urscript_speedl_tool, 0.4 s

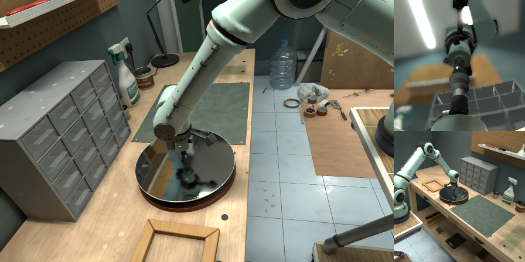R -106 533 559, -3 100 2, -19 2 -98, 0. Camera 582, -8 61 79, 99 13 0

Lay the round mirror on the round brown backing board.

speedl(in_tool([-0.002, 0.005, 0.046, 0.00, 0.00, 0.00]), a=5)
rq_move(255)
